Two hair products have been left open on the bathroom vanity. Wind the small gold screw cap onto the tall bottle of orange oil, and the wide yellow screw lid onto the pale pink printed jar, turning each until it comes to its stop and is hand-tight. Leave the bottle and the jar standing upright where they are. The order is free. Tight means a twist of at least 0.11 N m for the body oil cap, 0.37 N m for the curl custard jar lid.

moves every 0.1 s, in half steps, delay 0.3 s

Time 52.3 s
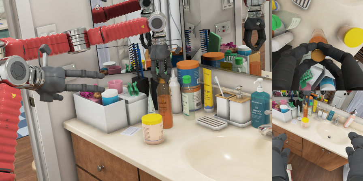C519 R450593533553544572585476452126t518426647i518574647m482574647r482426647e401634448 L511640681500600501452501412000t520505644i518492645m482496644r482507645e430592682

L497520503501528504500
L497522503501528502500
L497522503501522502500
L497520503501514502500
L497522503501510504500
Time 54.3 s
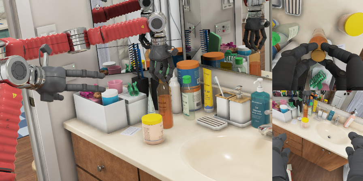C519 R451593533553544572585476452126t518426647i518574647m482574647r482426647e401634448 L512640682501600502427502432006t520515642i518493645m482492643r482507645e430591682

Lm500491502
Li500505498m500493501r500495498
hold
Li500504498m500498500r500496498
Li500501500m500501500r500498500
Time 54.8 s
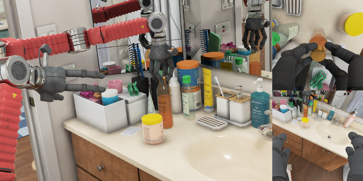C519 R451593533553544572585476452126t518426647i518574647m482574647r482426647e401634448 L511640682501600502427502432014t520522645i518492645m482480647r482508645e430591682

Li500500501m500502500r500499500
Lt500501500i500499500r500501500
Lt500502500i500499500m500500499
Li500499500m500499500r500501500
Lt500504500i500496500m500496500r500503500
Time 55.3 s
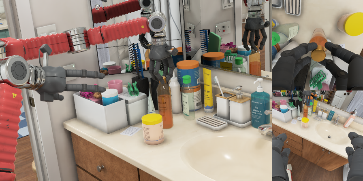C519 R451593533553544572585476452126t518426647i518574647m482574647r482426647e401634448 L511640682501600502427502432014t520522645i518492645m482478647r482508645e430591682

Lt499508501i500488501m500493500r500510501
Lt499510501i500479502m500493500r500519501
Li500474502r500525501
Lt499503501i500486501m500497500r500515500
Lt499500501i500496500r500506500
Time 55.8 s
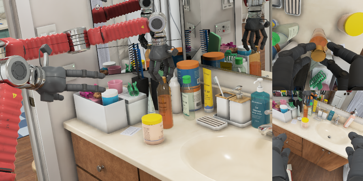C519 R451593533553544572585476452126t518426647i518574647m482574647r482426647e401634448 L512640682501600502427502432027t520528645i518486645m482474646r482514645e430591682

Lt499498501i500502500r500499500
Lt499498500
Lt500497500
hold
hold
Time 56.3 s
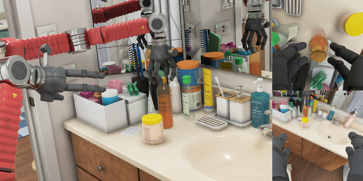C519 R451593533553544572585476452126t518426647i518574647m482574647r482426647e401634448 L512640682501600502427502432047t519532647i518469646m482470646r482531646e430591682

hold
L498478501t500502500i500498500m500498500r500502500
L499456498t500506500i500494500m500494500r500505500
L504434486502500493500t500509500i500491500m500491500r500509500
L509426470503500482500t500511500i500489500m500489500r500511500
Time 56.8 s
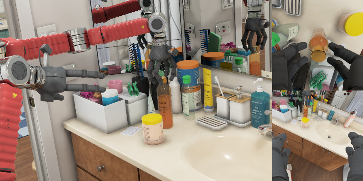C519 R451593533553544572585476452126t518426647i518574647m482574647r482426647e401634448 L512640682501600502427502432044t519530647i518470646m482470646r482530646e430591682

L514442452505500469500t500511500i500488500m500488500r500512500
L520466435507502456500t500511500i500488500m500488500r500512500
L523480426509502449500t500511500i500488500m500488500r500512500
L524484423509500447500t500512500i500488500m500488500r500512500
L522488428508502451500t500510500i500490500m500490500r500510500
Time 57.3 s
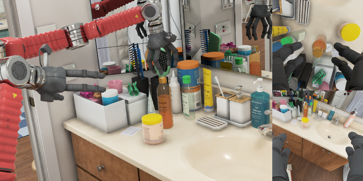C519 R451593533553544572585476452126t518426647i518574647m482574647r482426647e401634448 L515625674517598505428516432070t519543647i518457646m482457647r482543646e428587684

L518492442505502461500t500506500
L512494458504502472500
L506494479
L500496494501500496500
hold
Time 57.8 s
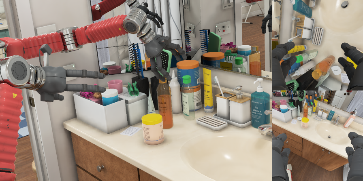C519 R451593533553544572585476452126t518426647i518574647m482574647r482426647e401634448 L522622658554583512440548435099t519558647i518443647m482443647r482557646e421591690

hold
L498498501
hold
hold
hold
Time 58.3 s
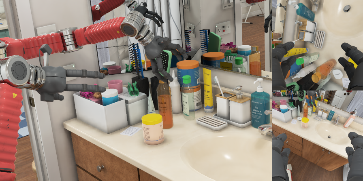C519 R451593533553544572585476452126t518426647i518574647m482574647r482426647e401634448 L523621655559580513444552436100t519558647i518442647m482442647r482558646e420592691

hold
hold
hold
hold
hold
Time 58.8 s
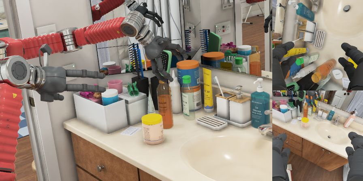C519 R451593533553544572585476452126t518426647i518574647m482574647r482426647e401634448 L523622655559580513444552436100t519558647i518442647m482442647r482558646e420592691

hold
hold
hold
hold
hold
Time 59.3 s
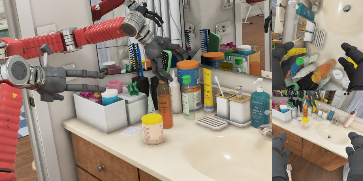C519 R451593533553544572585476452126t518426647i518574647m482574647r482426647e401634448 L523622655559580513444552436100t519558647i518442647m482442647r482558646e420592691

done
